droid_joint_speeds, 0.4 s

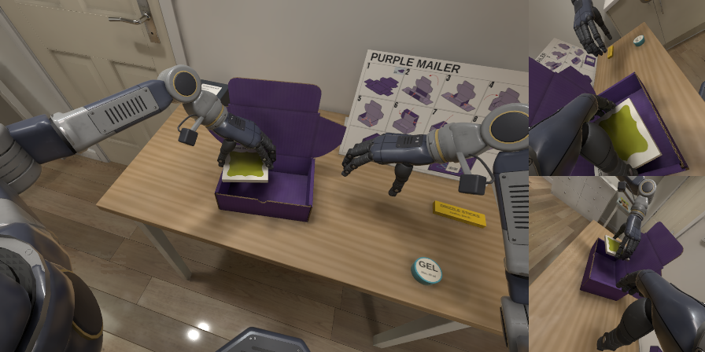R joints 42 51 -46 95 79 -95 -42, 476 -134 947, 3 13 -99, 25 96 13, 89, tips 15 -5 125, 21 99 125, 4 99 125, -12 100 122, -28 100 105. L joints 50 82 -90 84 111 -64 -51, 503 145 903, 0 -2 -100, -19 98 -2, 96, tips 14 14 121, 21 -106 124, 4 -105 125, -12 -105 121, -28 -101 104. Torso joints 531. Base. Head 12 52. Camera 107 16 1385, 60 13 -79, 21 -98 0

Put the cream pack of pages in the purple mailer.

[0.00, 0.00, 0.00, 0.00, 0.00, 0.00, 0.00, 0.07, 0.000, 0.000, 0.000, 0.000, 0.000, 0.000, 0.000, 0.000, 0.000, 0.000, 0.000, 0.000, 0.000, 0.000, 0.000, -0.39, -0.23, -0.10, -0.31, -0.06, 0.05, -0.31, 0.06, 0.000, 0.000, 0.000, 0.000, 0.000, 0.000, 0.000, 0.000, 0.000, 0.000, 0.000, 0.000, 0.000, 0.000, 0.000, 0.001, 0.000, 0.000, 0.000, 0.00, 0.00]
